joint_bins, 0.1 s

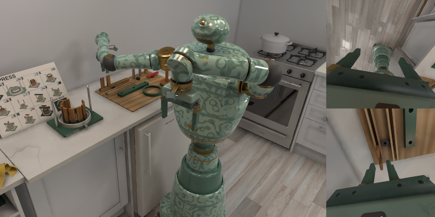R joints 77 55 91 75 59 125 12, 39 -752 154, 0 0 -100, 8 100 0, 32. L joints 130 23 -107 73 163 -121 89, 504 145 379, 0 0 -100, 0 -100 0, 110. Torso joints 396. Base. Camera 1154 562 894, -68 -51 -52, -61 79 2

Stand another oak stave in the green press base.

125 129 133 127 131 124 129 74 128 128 128 128 128 128 128 255 128 128 128 128
